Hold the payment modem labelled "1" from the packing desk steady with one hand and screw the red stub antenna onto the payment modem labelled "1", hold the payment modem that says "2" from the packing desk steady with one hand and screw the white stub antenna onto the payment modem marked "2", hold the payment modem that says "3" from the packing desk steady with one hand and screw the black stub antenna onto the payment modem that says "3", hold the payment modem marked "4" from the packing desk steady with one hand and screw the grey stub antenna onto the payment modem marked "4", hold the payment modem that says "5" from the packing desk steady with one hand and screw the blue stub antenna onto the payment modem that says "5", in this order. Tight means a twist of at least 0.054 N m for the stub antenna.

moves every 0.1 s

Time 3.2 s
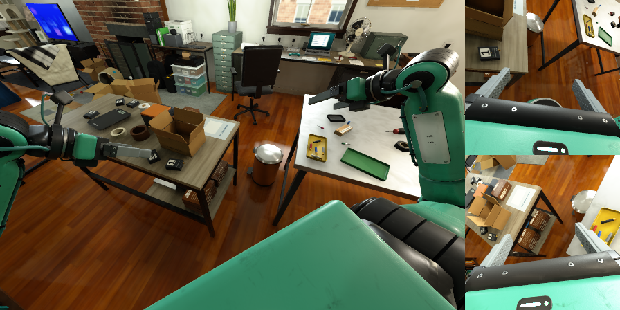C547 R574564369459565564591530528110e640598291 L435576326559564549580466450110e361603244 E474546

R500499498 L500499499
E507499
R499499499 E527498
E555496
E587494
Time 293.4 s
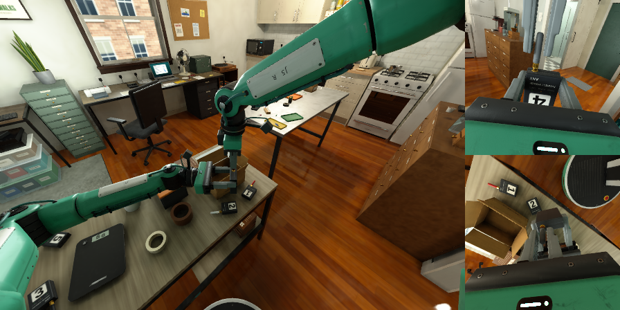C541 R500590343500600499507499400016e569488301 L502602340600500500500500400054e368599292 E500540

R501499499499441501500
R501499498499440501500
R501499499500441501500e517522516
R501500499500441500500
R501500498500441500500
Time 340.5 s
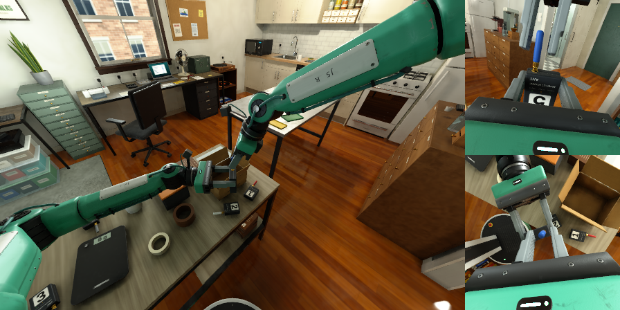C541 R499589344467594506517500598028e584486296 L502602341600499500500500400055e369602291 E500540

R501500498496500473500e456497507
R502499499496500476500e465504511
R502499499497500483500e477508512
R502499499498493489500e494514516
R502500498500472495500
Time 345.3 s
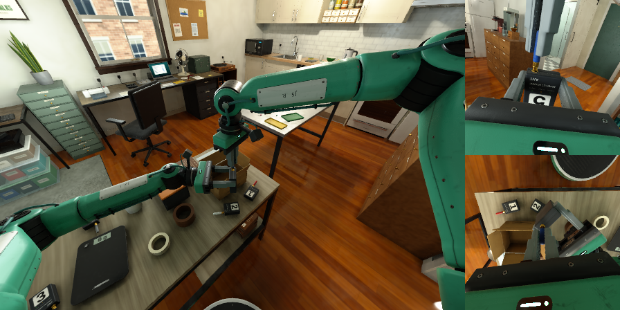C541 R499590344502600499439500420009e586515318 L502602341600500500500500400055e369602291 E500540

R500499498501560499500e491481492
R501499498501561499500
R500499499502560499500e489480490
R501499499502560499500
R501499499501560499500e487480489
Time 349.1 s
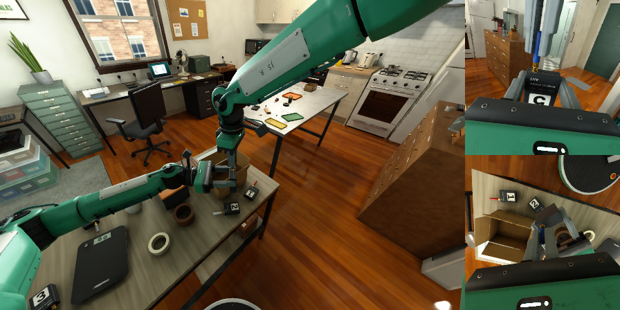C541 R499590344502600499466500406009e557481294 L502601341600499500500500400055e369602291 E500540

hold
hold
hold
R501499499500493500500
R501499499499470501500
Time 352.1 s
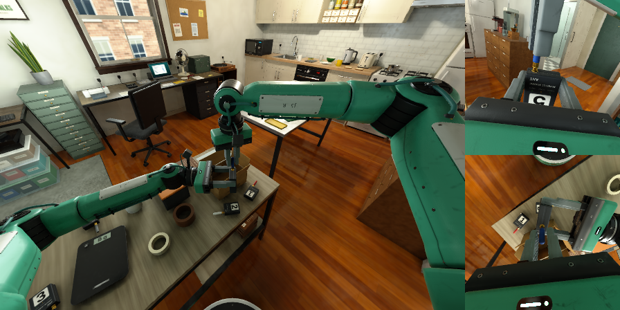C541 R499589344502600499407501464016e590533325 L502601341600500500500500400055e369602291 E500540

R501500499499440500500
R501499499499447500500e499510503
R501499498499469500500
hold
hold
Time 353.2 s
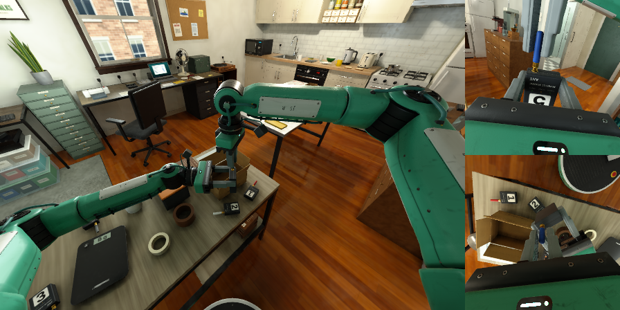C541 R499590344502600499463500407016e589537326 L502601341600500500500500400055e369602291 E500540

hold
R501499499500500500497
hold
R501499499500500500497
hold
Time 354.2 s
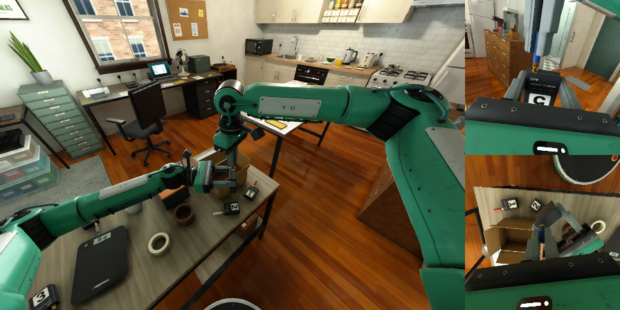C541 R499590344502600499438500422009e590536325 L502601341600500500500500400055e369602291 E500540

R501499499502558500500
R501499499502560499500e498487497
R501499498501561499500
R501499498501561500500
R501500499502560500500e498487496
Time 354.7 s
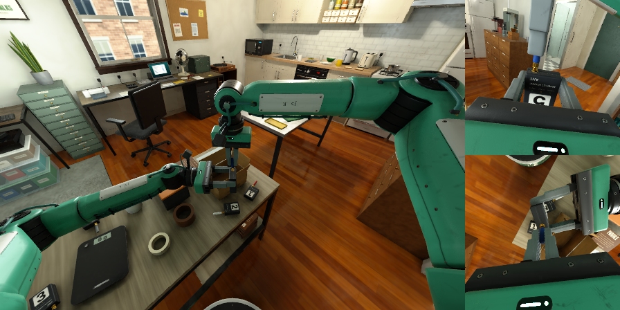C541 R499590344502600499402502521009e589530324 L502602341600499500500500400055e369602291 E500540

R501499498502560499500
R500499498501560499500
R500499498501560500500e496487496
R500499499502561500500
R501499498502561499500e494483494
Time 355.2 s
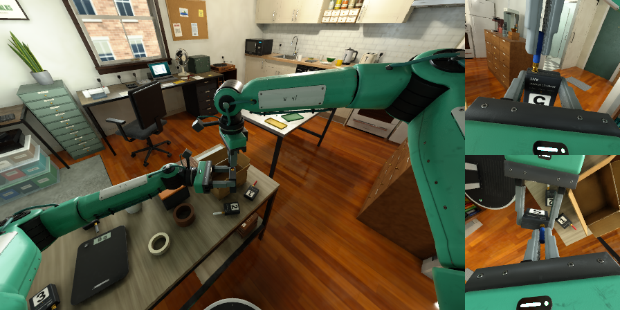C541 R499590344502600499477501597009e588522321 L502601341600499500500500400055e369602291 E500540

R501499498501560499500
R500499498501560500500
R500499499501561500500e493482493
R501499499501560499500
R500499499501560499500
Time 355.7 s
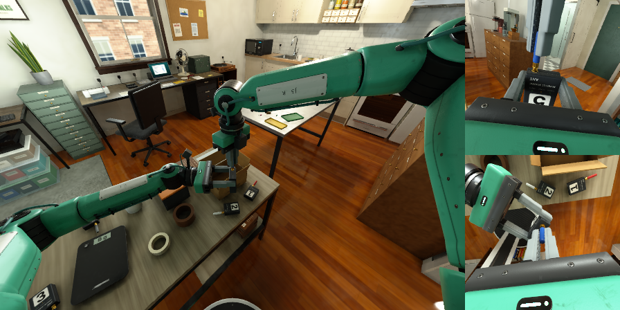C541 R499590344501600499577500564009e585512317 L502601341600499500500499400054e369602291 E500540

R500499499502560499500
R501499499502561499500e488480490
R501499499501560499500
R501499499501560499500e485479488
R501499499501560499500
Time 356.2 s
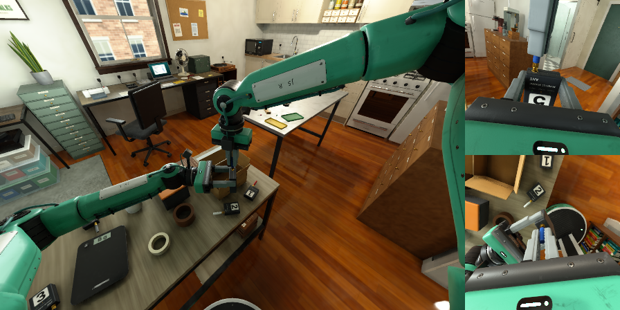C541 R499590344502600499591498458009e579501311 L502601341600500500500499400054e369602291 E500540

R501499499501561499500
R501499499502560499500
R501498499502560499500
R501498499501560499500e476479483
R501499499501560499500
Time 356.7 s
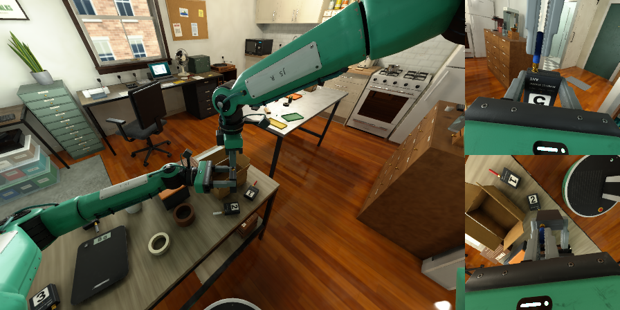C541 R499590344501600499502499400009e569489302 L502601341600500500500500400054e369602291 E500540

R501499499501553499500
R501499499501531500500
R502498499
hold
hold
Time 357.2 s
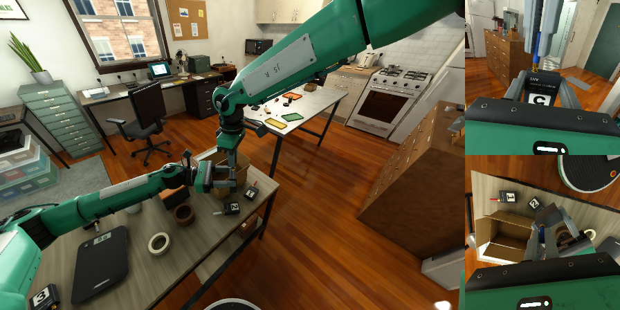C541 R499590344501600499464500407009e562484297 L502601341600500500500500400054e369602291 E500540

hold
hold
R501498498
hold
hold
R501498498500500500507
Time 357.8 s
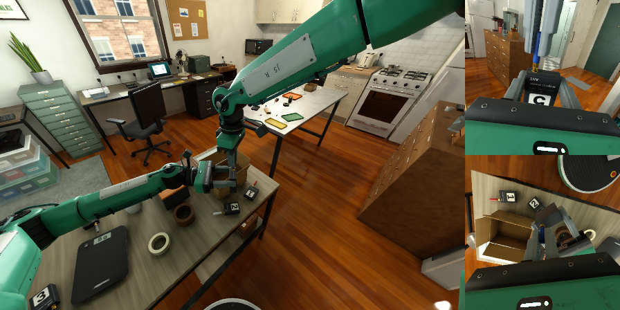C541 R499590344501600499464500407009e562484297 L502601341600500500500500400054e369602291 E500540

hold
hold
hold
R502500499500493500500
R502500499499470500500
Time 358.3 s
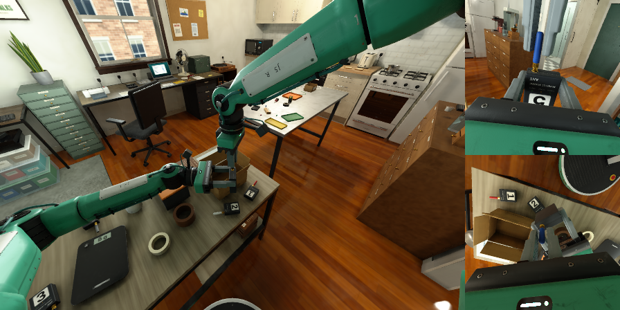C541 R499590344502600499473500404016e563484298 L502602341600500500500500400054e369602291 E500540

R501499499499450500500
R501500499499441501500
R501500499499440501500
R501499499499440501500
R501499499499440501500
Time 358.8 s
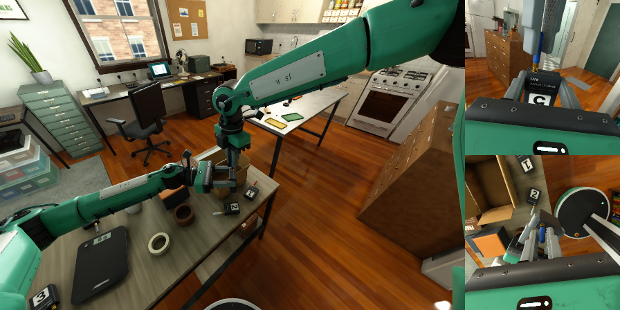C541 R499589344502600499565498424016e575495307 L502601341600500500500500400054e369602291 E500540

R501500498499440501500
R501500498499440501500e513523515
R501499499499440501500
R500499499499440501500
R501500499499440501500e509523512
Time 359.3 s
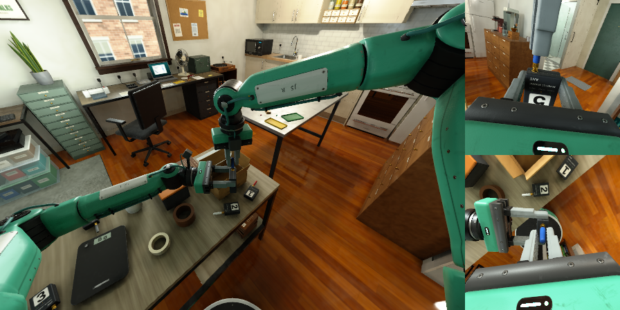C541 R499589344501600499593499536016e583507314 L502602341600500500500500400054e369602291 E500540

R501500499499439501500
R501499499499439500500
R501499499499440500500e505519509
R501500498498440501500
R501500498498439501500
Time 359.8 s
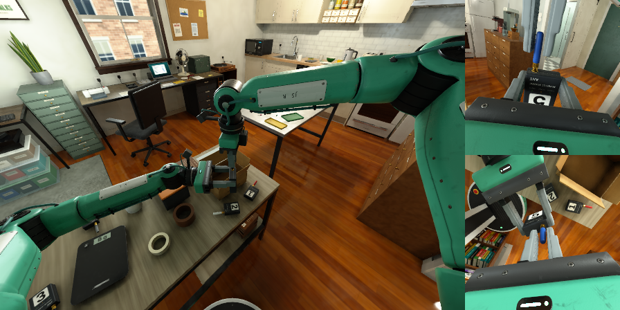C541 R499589344502600498508501600016e587517319 L502601341600500500500500400054e369602291 E500540

R501499499499440501500e503518507
R501499499499440501500
R500499499499440501500
R500500499499440501500e501516506
R501499499499440500500
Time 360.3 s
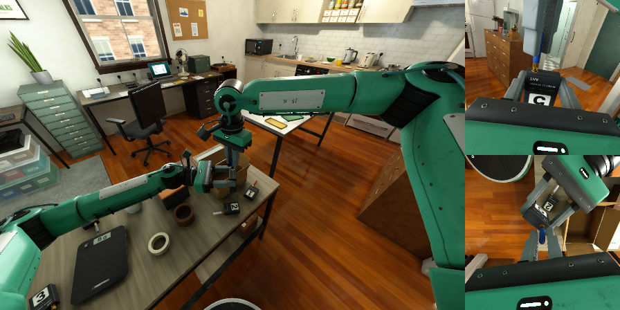C541 R499589344501600499414502551016e589526322 L502601341600500500500500400054e369601291 E500540

R501499498499439500500
R501499498499439500500e501515505
R501500499498440501500
R501500499498440501500e500513504
R501499499499440500500
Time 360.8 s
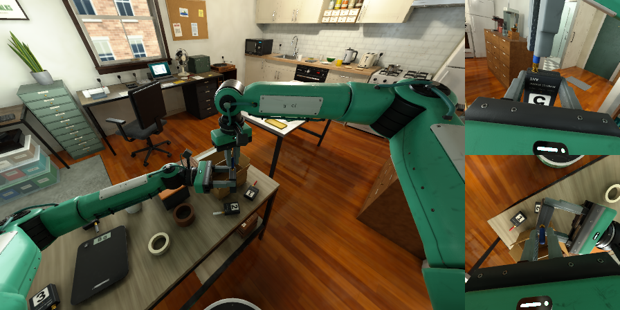C541 R499589344502600499417501445016e590534325 L502601341600500500500500400054e369602291 E500540

R500499499499440500500
R500499499499447501500
R501500499499469501500e500505501
R501499499500489500500
hold
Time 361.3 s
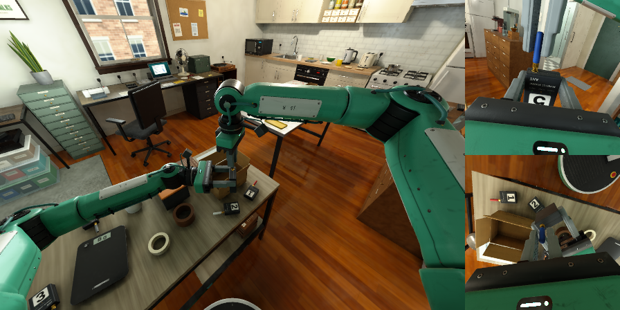C541 R499589344501600499464499407016e590537325 L502601341600500500500500400054e369602291 E500540

hold
R501499499500501500497
hold
R501499499500500500497
hold
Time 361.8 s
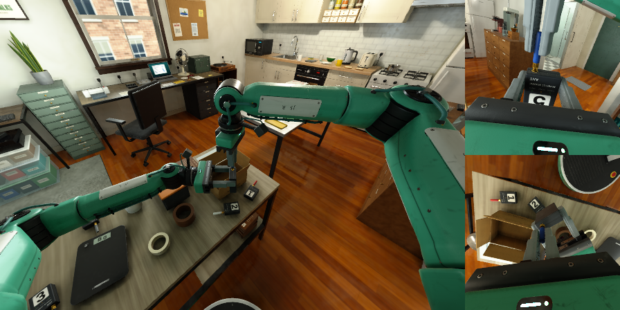C541 R499589344502600499463499407010e589537326 L502601341600500500500500400054e369602291 E500540

R501499498501500500497
hold
R501499498500508500500
R501500499500530500500
R501500499501550500500
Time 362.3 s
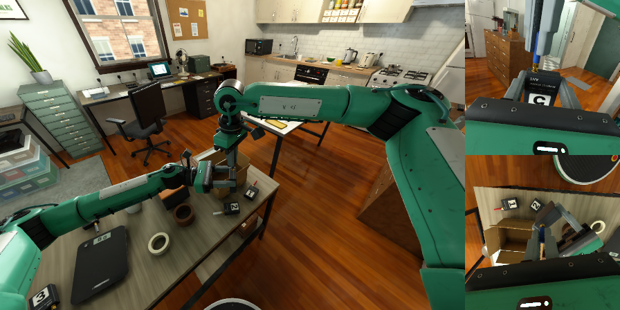C541 R499589344502600499446500416009e590536325 L502601341600500500500500400054e369602291 E500540

R501499498502559500500e498490498
R501499498501560499500
R501499498501560499500e498487497
R501500498501561500500
R500499498502561500500
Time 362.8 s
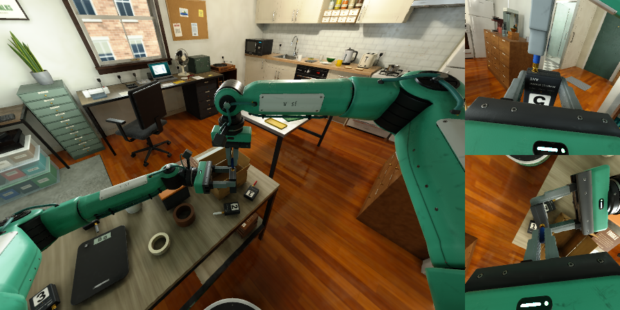C541 R499590344501600499402502522009e589530324 L502602341600499500500500400054e369602291 E500540

R501499498501560499500e496486496
R500499498501560499500
R500499498501560499500
R500499498501560500500e496485495
R501499498502560500500
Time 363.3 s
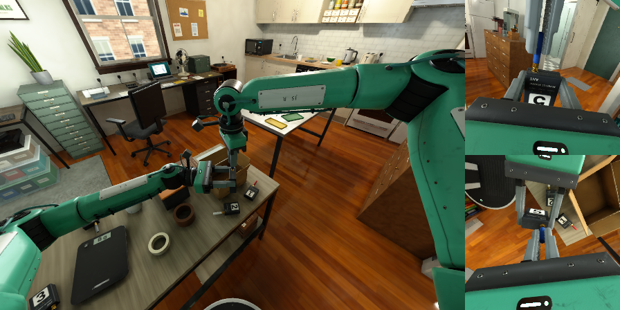C541 R499589344502600499476502597009e588522321 L502601341600499500500500400054e369602291 E500540

R501499498502561499500
R500499498501561499500
R500499499501560500500e492484494
R500499499501560500500
R501499498502560499500
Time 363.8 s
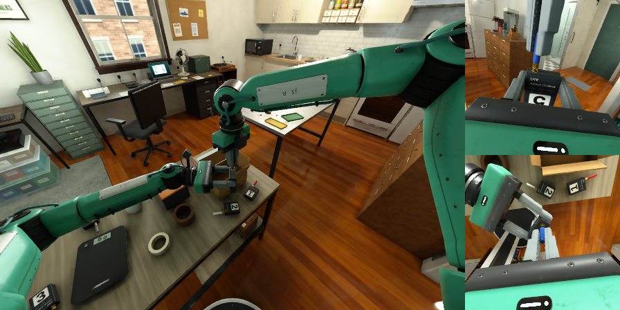C541 R499589344501600498577500563009e585513317 L502601341600499500500500400054e369602291 E500540

R501499498502560499500e490480491
R501499499501561499500
R500499499501561499500
R500499499501560499500e486479488
R501499499502560499500
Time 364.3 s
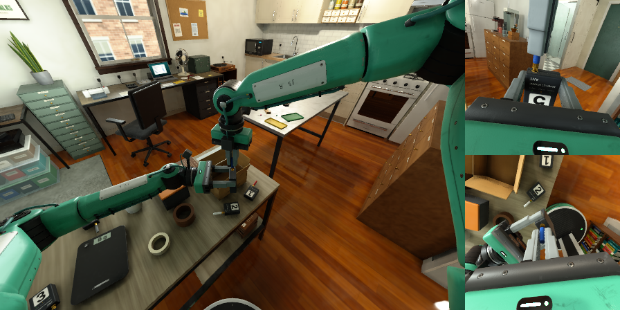C541 R499590344501600498591498458009e580501311 L502601341600499500500500400054e369602291 E500540

R501498498502560499500
R501498498501560499500
R501499499501560499500
R501499499501560499500
R501499499501560499500
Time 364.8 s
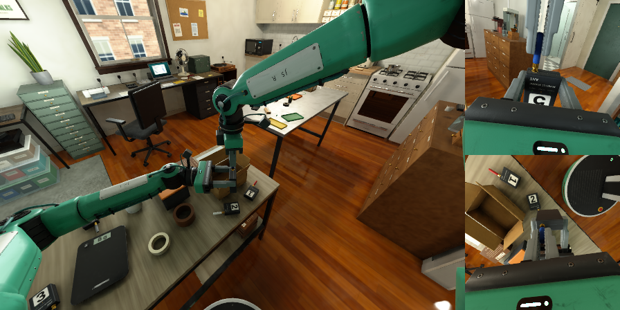C541 R499590344501600499502499400009e570490303 L502601341600499500500500400054e369602291 E500540

R501498498501553499500
R502498498501531499500
hold
R502499499
hold
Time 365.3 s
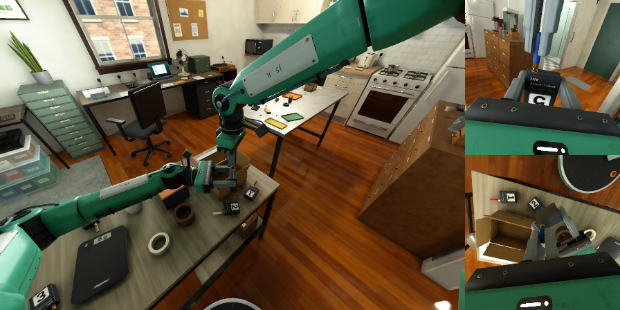C541 R499589344501600499464500407009e564485298 L502601341600499500500500400054e369602291 E500540

R501499499500500500507
hold
hold
hold
R501499499500492500500
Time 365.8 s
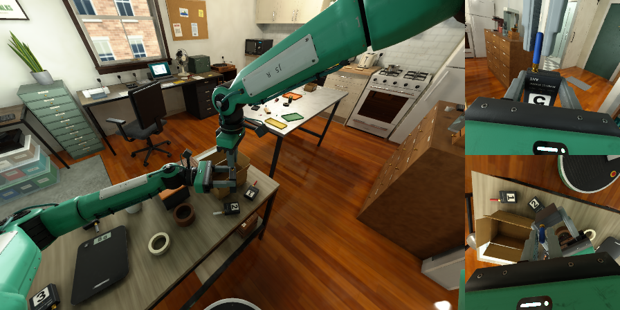C541 R499589344501600499465500406016e564485298 L502601341600500500500500400054e369602291 E500540

R501499499499470500500
R502500499499450501500
R502500499499442501500
R502500499499441501500
R500499498499441501500e517522517
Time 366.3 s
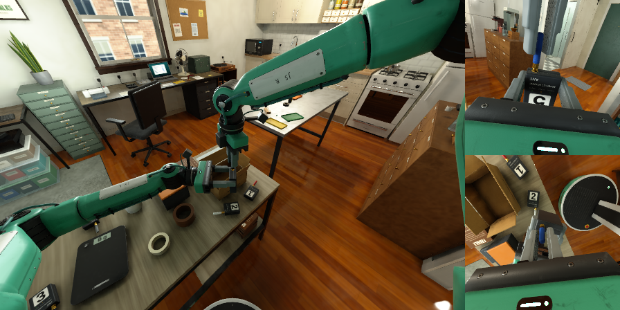C541 R499589344501600499555498416016e574494306 L502601341600500500500500400054e369602291 E500540

R500499498499441501500
R500499498499440501500
R501500499499440501500
R502499500499441501500e511522513
R501499499499441501500
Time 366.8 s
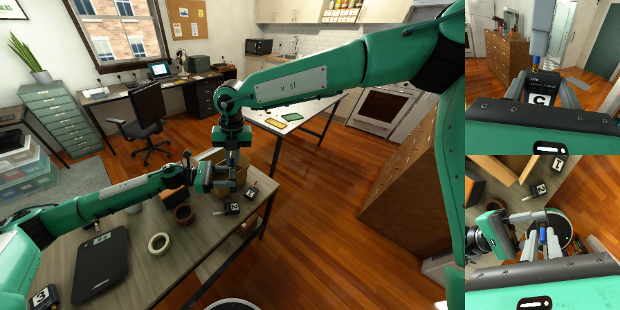C541 R499589344501600498599499511016e582505313 L502601341600500500500500400054e369602291 E500540

R501499498499440501500
R501500498499441501500e507521511
R501500499499441501500
R500499499499441501500
R501499499499440501500e504519508
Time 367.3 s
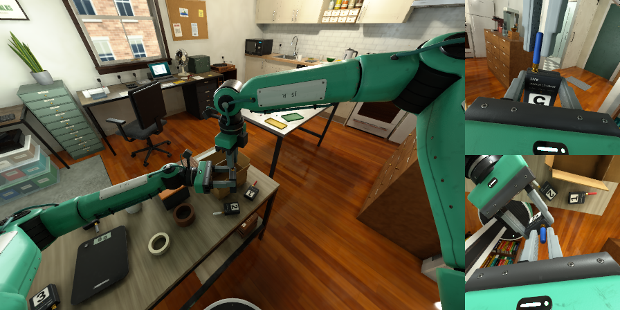C541 R499589344502600499534501594016e586516319 L502602341600500500500500400054e369602291 E500540

R501499499499440501500
R501500498499441501500
R501500499499441501500e502517507
R501499499499440500500
R500499499499441500500
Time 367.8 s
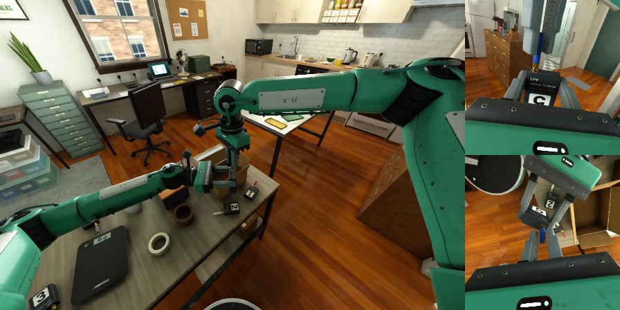C541 R499589344502600499431502573016e588525322 L502602341600500500500500400054e369602291 E500540

R500500499499441501500
R501500499498441501500e501513504
R501499498498440500500
R501498498499440500500
R501499499499441501500
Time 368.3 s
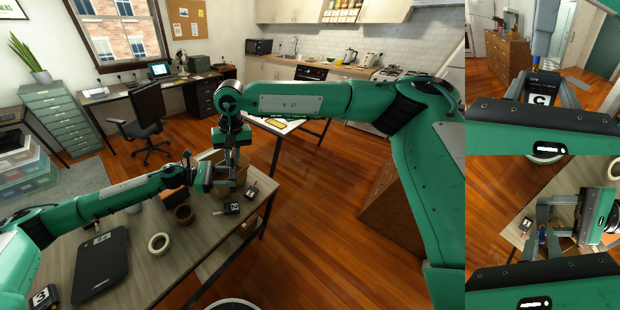C541 R499589344502600499404502472016e589532324 L502601341600500500500500400054e369602291 E500540

R501500499499441501500e500514504
R501500499499440501500
R501499499499448500500
R501499499499470500500
R500499499500490500500
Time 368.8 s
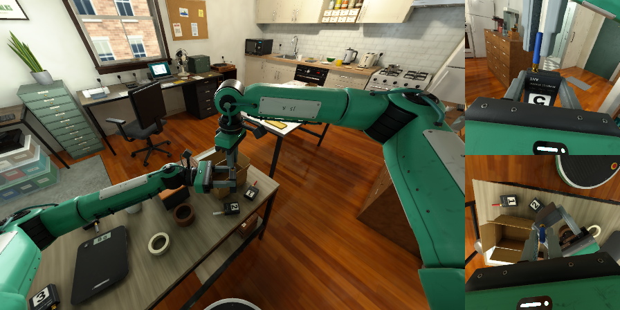C541 R499589344502600499454500411016e590538326 L502601341600500500500500400054e369602291 E500540

hold
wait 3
R501500499
hold
hold
R501499499500500500494
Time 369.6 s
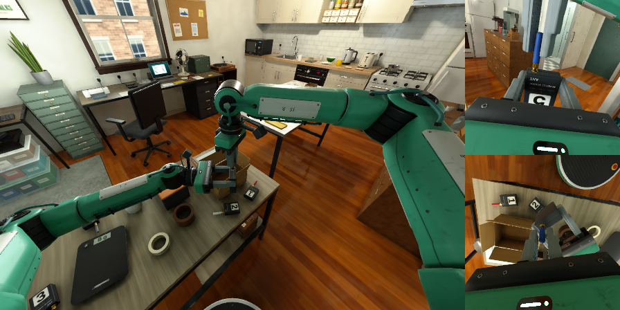C541 R499590344502600499455500411016e590538326 L502601341600500500500500400054e369602291 E500540

hold
R501499499500500500497
hold
R501499498500501500500e500496499
R501499498501517500500
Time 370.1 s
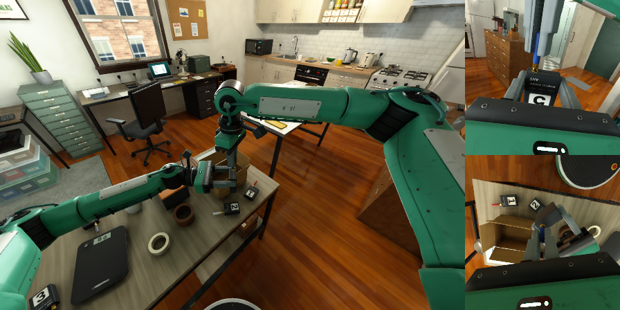C541 R499590344502600499452500412009e590538326 L502601341600500500500500400054e369602291 E500540

R501499499501540500500
R501499499501555500500
R501499499501558499500e498490498
R501499498501558499500
R500499498502559499500
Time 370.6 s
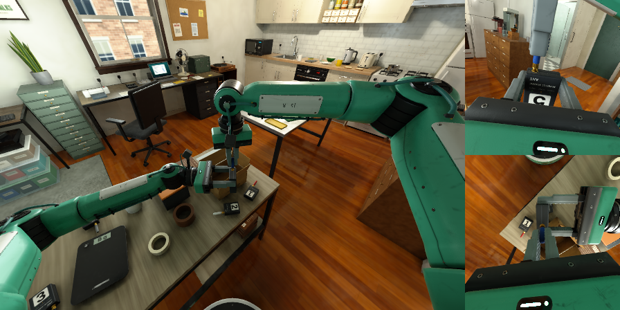C541 R499590344502600499402502482009e589533324 L502601341600499500500500400054e369602291 E500540

R501500498502559500500e498487496
R501499498502559500500
R501499498501558500500
R500499499501558500500e496487497
R500499499501559499500
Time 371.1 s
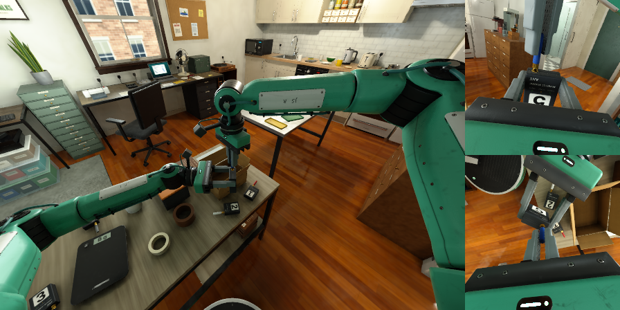C541 R499590344502600499448502585009e589525322 L502602341600499500500500400054e369602291 E500540

R500499498501559499500
R501500498502559499500e496486495
R501499498502559500500
R501499499501559500500e495484493
R500499499501558500500
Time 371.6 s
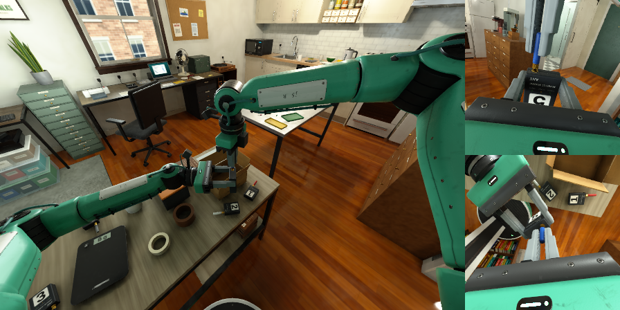C541 R499590344501600498552501585009e587516319 L502601341600499500500500400054e369602291 E500540

R500499499502558499500
R500499499502559499500e491482493
R501499499501559499500
R501499499501558500500
R501499499502558499500e488480489
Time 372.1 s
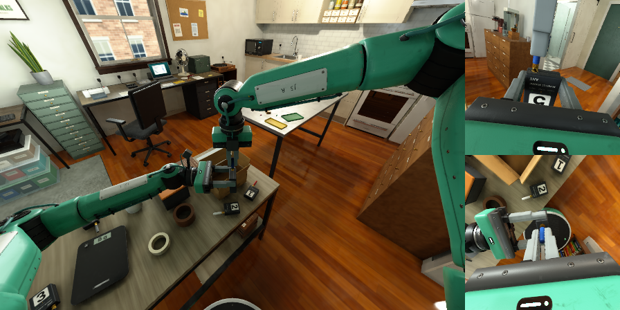C541 R499590344501600499600499494009e583507314 L502602341600499500500499400054e369602291 E500540

R501499499502559499500
R501498499501559499500
R501499499501558499500
R501499499502559499500e480478486
R501499499502559499500
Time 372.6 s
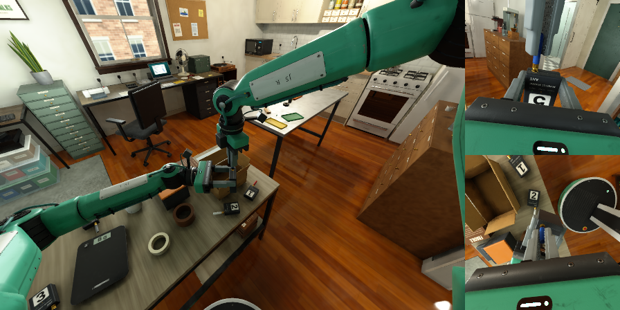C541 R499590344501600499550499414009e575495307 L502601341600499500500500400054e369602291 E500540

R501498499501558499500
R501499499501558499500
R501499499501542499500
R502499499500518500500
R502499499
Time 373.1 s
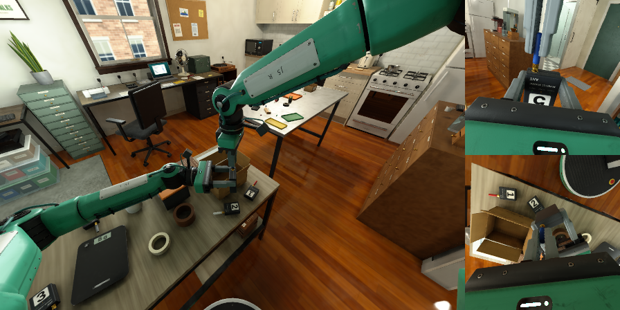C541 R499590344501600499472499404009e567487300 L502601341600500500500500400054e369602291 E500540

R502499499500500500500
R501499499500500500497
hold
R501498498500503500500
R501498498500508500500
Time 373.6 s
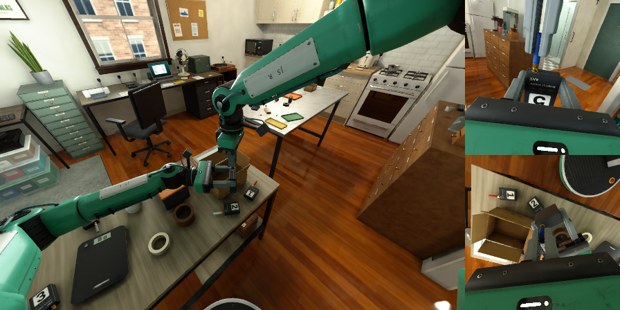C541 R499590344501600499471499404009e566487300 L502601341600500500500500400054e369602291 E500540

R501499499500508500500
R501499499
hold
hold
R502498498500500500508
hold
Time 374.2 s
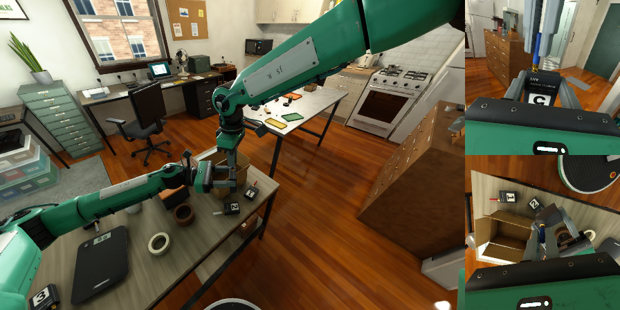C541 R499590344501600499465500406017e565486299 L502601341600500500500500400054e369602291 E500540

R501499499
hold
R501500499500494500500
R501499498500473500500
R501499498499454501500
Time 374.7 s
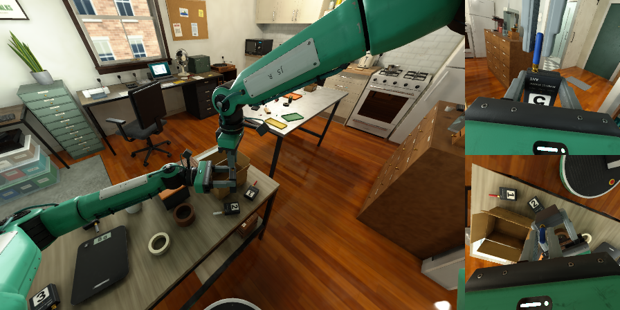C541 R499590344502600499481500402017e567488301 L502601341600499500500500400054e369602291 E500540

R502500499499446501500
R502500500499445501500
R501499499499445501500
R500499498499445501500
R500499498499444501500e512520514
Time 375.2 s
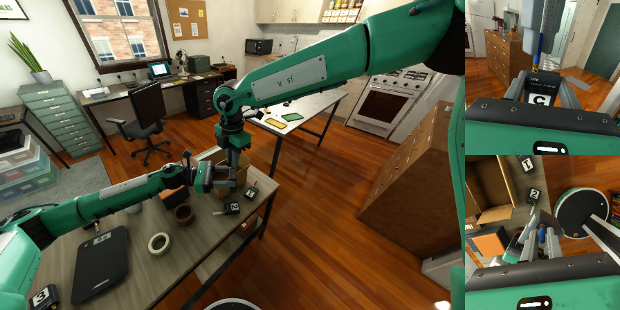C541 R499589344501600499573498432017e578499310 L502601341600500500500500400054e369602291 E500540

R501500499499444501500
R501500499499445501500
R501500499499445501500
R501499499499445501500
R501499499499445501500e507519509
